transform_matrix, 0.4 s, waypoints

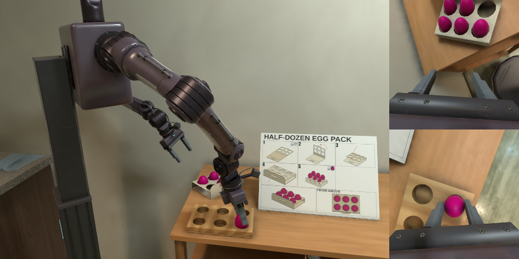R 373 -397 53, 20 -14 -97, -31 -95 7, 43. L 403 85 119, 46 -26 -85, -87 -33 -37, 74. Base. Camera -199 -1147 677, 45 84 -31, 87 -49 -5
right matrix: 0.929 -0.309 0.204 0.373 -0.285 -0.948 -0.139 -0.397 0.236 0.071 -0.969 0.053; gripper: 0.043
left matrix: 0.181 -0.868 0.463 0.403 -0.909 -0.327 -0.258 0.085 0.376 -0.374 -0.848 0.119; gripper: 0.074
base: 0.000 0.000 0.000

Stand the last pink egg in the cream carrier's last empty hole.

right matrix: 0.929 -0.309 0.205 0.374 -0.286 -0.949 -0.134 -0.396 0.236 0.066 -0.970 0.072; gripper: 0.040
left matrix: 0.181 -0.868 0.463 0.403 -0.909 -0.327 -0.258 0.085 0.375 -0.374 -0.848 0.119
